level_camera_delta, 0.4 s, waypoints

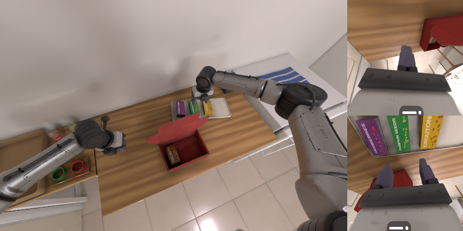R 143 607 437, 0 100 0, 99 0 14, 62. L -219 571 168, 27 96 4, 95 -27 16, 0. Base. Camera 764, 0 87 49, 100 0 0

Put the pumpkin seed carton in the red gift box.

R488582532500503500500 L500500500500500500501 B500500500
